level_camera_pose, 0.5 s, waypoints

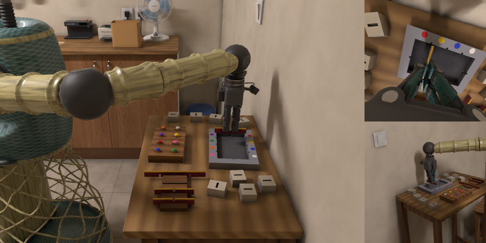R 161 499 965, -1 100 -1, -6 -1 -100, 3. Camera 571, 0 45 89, 100 0 0
R540625491499600499494499400003

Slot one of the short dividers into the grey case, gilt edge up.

R541628492500600499494499400000
